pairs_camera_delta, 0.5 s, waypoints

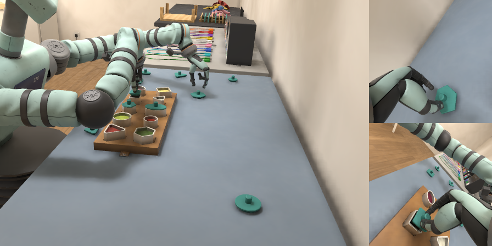R -165 -118 1152, -5 91 42, 13 -41 90, 3, tips 13 28 104, 13 50 105, 5 37 58. L 55 -147 1302, -5 90 42, -91 -21 35, 17, tips 12 -19 105, 12 -60 105, 6 -37 62. Base. Camera 463, 5 -91 -42

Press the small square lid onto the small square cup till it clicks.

R: position x=+0 y=+1 z=+0 grip=-3 thumb thumb_x=+0 thumb_y=+4 thumb_z=-1 index index_x=+0 index_y=-4 index_z=-1 middle middle_x=+0 middle_y=+0 middle_z=+0 | L: position x=+0 y=+1 z=-1 grip=-1 thumb thumb_x=+0 thumb_y=+0 thumb_z=+0 index index_x=+0 index_y=+0 index_z=+0 middle middle_x=+0 middle_y=+0 middle_z=+0 | base forward=+0 left=+0 turn_left=+0.0
